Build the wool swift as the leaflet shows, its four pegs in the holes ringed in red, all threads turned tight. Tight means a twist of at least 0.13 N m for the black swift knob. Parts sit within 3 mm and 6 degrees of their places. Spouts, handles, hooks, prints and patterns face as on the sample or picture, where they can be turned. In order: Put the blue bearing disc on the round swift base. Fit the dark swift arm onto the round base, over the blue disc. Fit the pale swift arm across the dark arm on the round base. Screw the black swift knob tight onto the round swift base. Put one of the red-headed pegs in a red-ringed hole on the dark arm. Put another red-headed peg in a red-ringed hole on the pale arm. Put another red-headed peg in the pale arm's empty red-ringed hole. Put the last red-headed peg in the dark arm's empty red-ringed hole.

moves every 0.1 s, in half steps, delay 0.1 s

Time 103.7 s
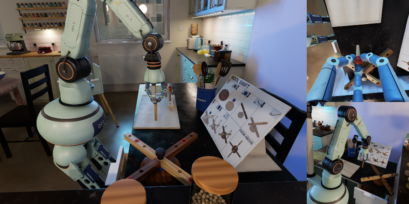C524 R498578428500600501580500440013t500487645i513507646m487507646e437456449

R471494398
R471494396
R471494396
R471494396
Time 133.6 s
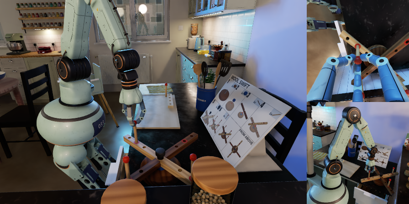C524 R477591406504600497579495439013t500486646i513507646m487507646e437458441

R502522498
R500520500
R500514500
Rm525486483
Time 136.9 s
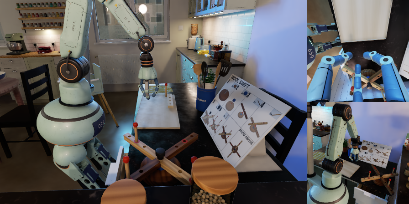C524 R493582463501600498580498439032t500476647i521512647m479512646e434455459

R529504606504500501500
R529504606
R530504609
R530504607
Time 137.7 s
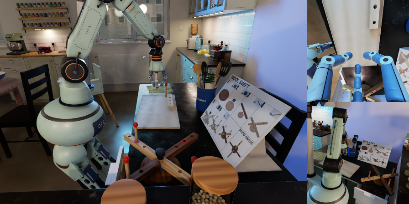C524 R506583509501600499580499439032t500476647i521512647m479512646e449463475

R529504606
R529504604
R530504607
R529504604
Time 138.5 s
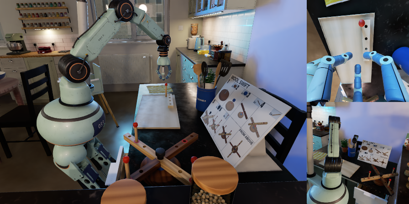C524 R518585555500600499580499439032t500476647i521512647m479512646e462484501

R524524587502500500500
R519532566
R513538543
R507534519
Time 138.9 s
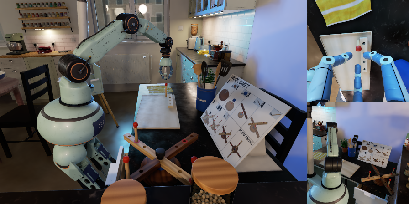C524 R522592569500600499579500439032t500476647i521512647m479512646e466498512

R503526507
R500512500
hold
hold
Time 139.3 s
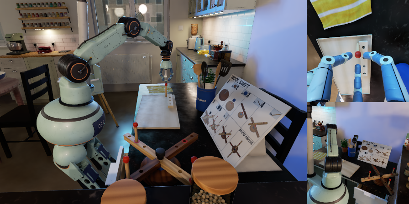C524 R523595570500600500579500439032t500476647i521512647m479512646e466499512

R500502500
hold
hold
hold
R500508500
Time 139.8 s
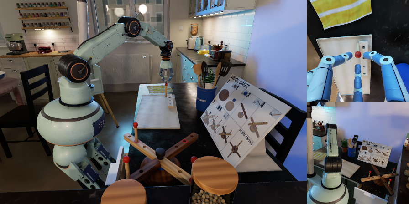C524 R523595570500600500579500439032t500476647i521512647m479512646e466499512

R500518500
R502526500
R502526500
R500522500
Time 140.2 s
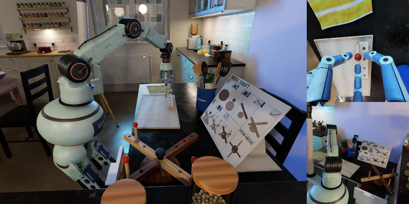C524 R523600570500600500580500439032t500476647i521512647m479512646e467502513

R500516500t500507500i494497500m505498501
Rt500513500i489494500m510495501
Rm510494500
R500500500t500506497i492495496m508495496
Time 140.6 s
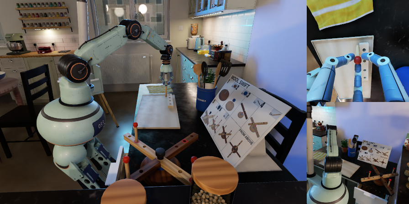C524 R523602570500600500579500439016t500486648i514508648m485509648e468503514

Rt500512492i484491489m517490489
Rt500519489i477487483m524486483
Rt500520489i476487484m525486483
Ri476487483m525485482
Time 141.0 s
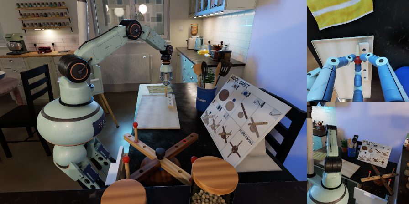C524 R523602570500600500580500439013t500487646i512507646m487508646e468503514

Rt500519489
R500498500
R500486498
R500468498
R499446492
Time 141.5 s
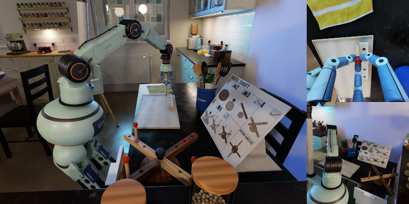C524 R523599570500600500580500439013t500487646i512507646m487508646e467501513

R501430482
R502430452
R503442423
R502460403
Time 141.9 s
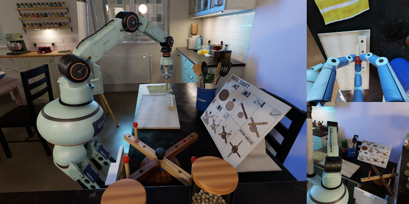C524 R523585561500600500580500439013t500487646i512507646m487508646e464489505

R504476395
R504486391
R507492390
R506494393
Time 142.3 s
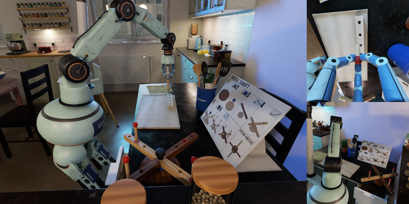C524 R524581537500600500580500439013t500487646i512507646m487508646e462478491

R504494391
R505492389i475487483m525484481
R505492389
R504494391
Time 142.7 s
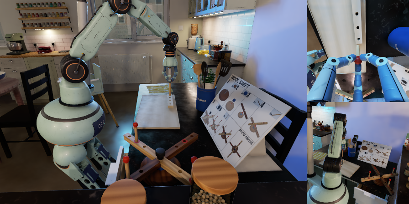C524 R525580514500600500580500439013t500487646i512507646m487508646e459471479

R504494393
R504494391
R504494391
R504494391
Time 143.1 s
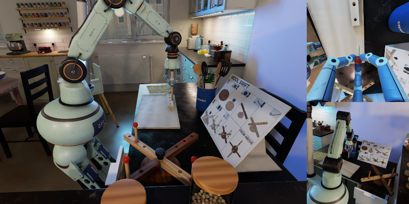C524 R526579490500600500580500439013t500487646i512507646m486508646e457467469

R506494393
R506492392
R504492393498500500500
R504494391
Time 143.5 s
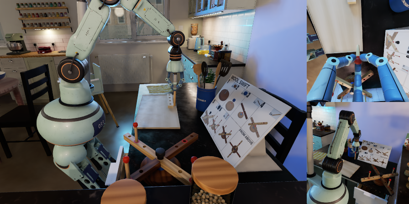C524 R527577467500600500580500439013t500487646i512507646m486508646e455465460

R504494391
R506494392
R506494392
R504494393
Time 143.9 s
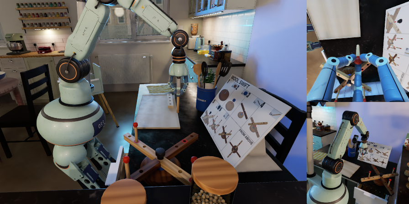C524 R528576443500600501580500439013t500487646i512507646m486508646e455466452

R504494393
R504496391498500500500
R504498391
R505506397
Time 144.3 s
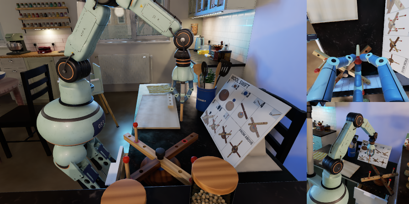C524 R529575417500600500579500439013t500487646i512507646m486508646e457468443

R505514410
R504526432
R502536454
R500532478
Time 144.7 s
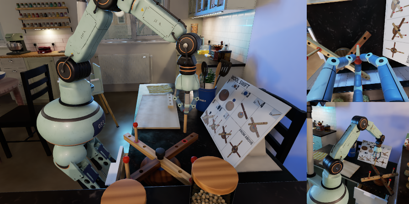C524 R530580404500600500579500439013t500487646i512507646m486508646e461474436

R499524494i476488484m525483481
R500514500
hold
hold
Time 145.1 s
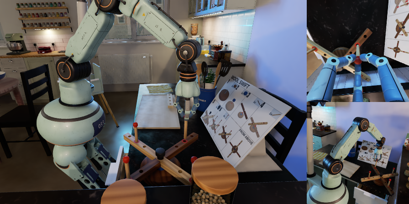C524 R530583403500600500579500439013t500487646i512507646m486508646e463475435

R500500502
hold
hold
hold
R502506502497500504500
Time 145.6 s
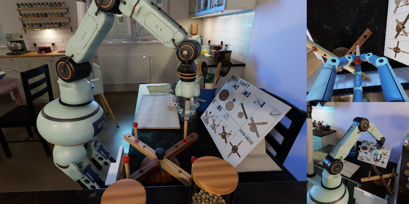C524 R530583403500600500579500439013t500487646i512507646m486508646e463475435

R504514503493500507500
R506516503
R504514503497500504500
R500514500
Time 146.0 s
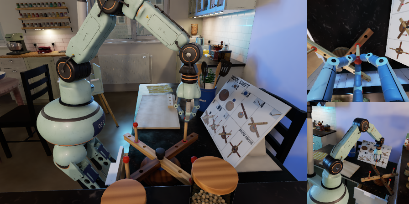C524 R530586404496600496579501439013t500487646i512507646m486508646e465477436

R498516500
R500520498
R500522498
R500524500
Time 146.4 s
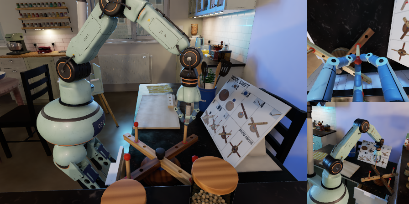C524 R530590404496600496579501439013t500487646i512507646m486508646e467479435

R498524500
R498524500
R498522498
R500516500
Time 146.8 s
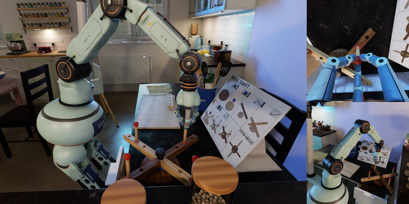C524 R530594404496600496580501439012t500487646i512507646m486508646e468480435

R498514500
hold
hold
R498506500500500500500
R498500500
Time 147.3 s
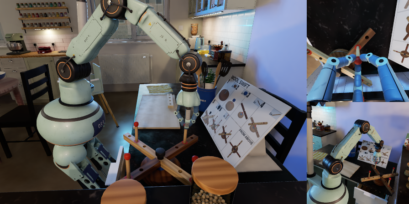C524 R530594404496600496580501439012t500487646i512507646m486508646e468480435

R496496497503500496500
R495492495505500495500t500514492i482491489m519487487
R497492495505500497500t500505498i493497497m507495497
Rt500499500i501500500m499500500
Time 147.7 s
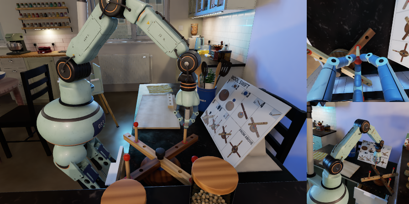C524 R529592403499600499580500439013t500486646i512507646m486508646e466478434

Rt500497500i503502500m498502500
Rt500496500i504502500m496502500
Rt500492500i507504500m494504500
hold
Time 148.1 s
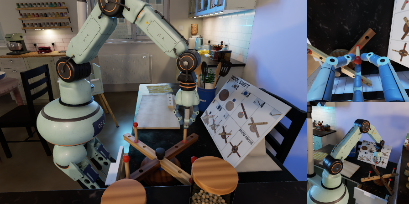C524 R529592403499600499580500439024t500481646i517509646m482511647e466479434

Rm498502500
hold
R500488500
R498472500
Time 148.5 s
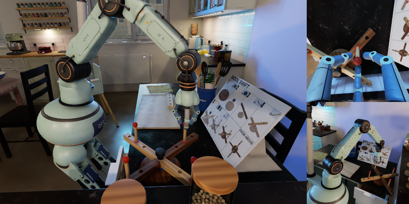C524 R529592403499600499580500439032t500477646i521512646m479513647e466478434

R498452502
R499438506500500498500
R496430522
R491436543t500493501i506503501m494503500
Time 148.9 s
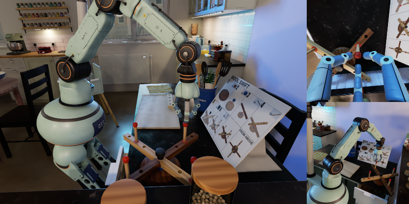C524 R529581404500600499579499439032t500476646i521512646m479513647e460472437

R487450567t500481501i516509501m484509500
R483466586502500500500t500482500i515509500
R482474594m489506500
R482478596
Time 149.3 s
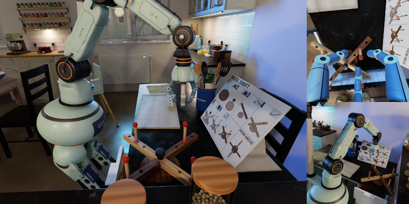C524 R526571419500600499580499439064t500459647i534520647m466520647e453465446

R483480586
R485482579
R487484563
R491488551
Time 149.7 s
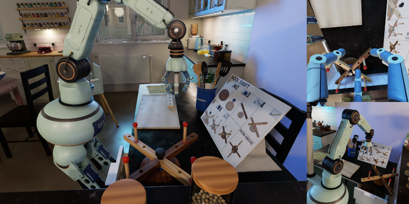C524 R523566438500600499580499439070t500457646i537521646m463522647e447461452

R494492535
R496496524
R498498512
hold
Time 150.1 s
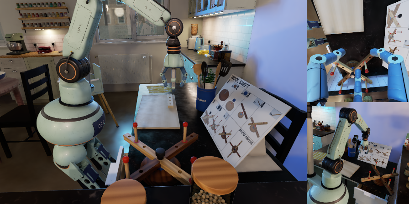C524 R521565445500600499580499439070t500457646i537521646m463522647e445460454

hold
hold
hold
hold
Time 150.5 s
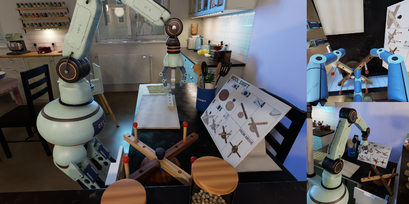C524 R521565445500600499580500439070t500457646i537521646m463522647e445460454

hold
hold
hold
hold
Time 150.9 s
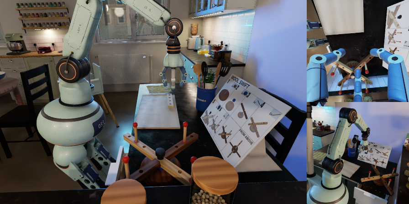C524 R521565445500600499580500439070t500457646i537521646m463522647e445460454

done
